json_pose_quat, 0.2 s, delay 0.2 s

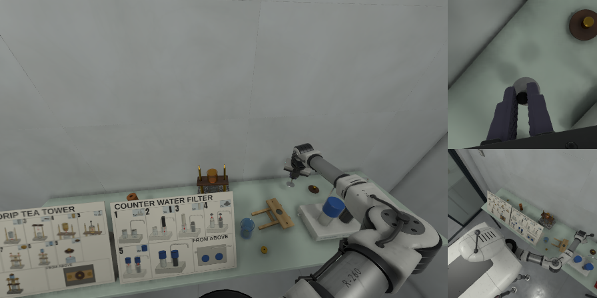R 835 -352 134, 33 -18 -93, -45 -89 1, 13. Base. Camera 258 2 702, 82 2 -57, 2 -100 0
{"arm": {"position": [0.835, -0.352, 0.134], "rotation": [0.049, 0.955, -0.227, 0.182], "gripper": 0.013}, "base": [0.000, 0.000, 0.000]}

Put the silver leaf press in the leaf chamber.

{"arm": {"position": [0.827, -0.268, 0.185], "rotation": [0.039, 0.964, -0.189, 0.181], "gripper": 0.000}}
